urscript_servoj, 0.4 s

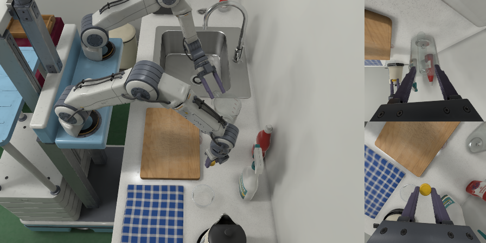R joints 14 47 85 7 54 39, 749 -279 1079, -8 13 -99, 85 53 0, 30. L joints 11 58 108 103 55 -164, 791 84 1040, 47 -72 -51, 84 54 0, 50. Torso joints 892. Camera 634 -798 2110, 0 56 -83, 100 1 1
servoj([0.2507, 0.8230, 1.4892, 0.1287, 0.9441, 0.6839]) # right
rq_move(158) # right
servoj([0.1866, 1.0124, 1.8783, 1.8052, 0.9628, -2.8614]) # left
rq_move(96) # left
set_torso([0.892])

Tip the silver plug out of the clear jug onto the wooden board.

servoj([0.4076, 0.9334, 1.4552, 0.1033, 0.8683, 0.5371]) # right
rq_move(255) # right
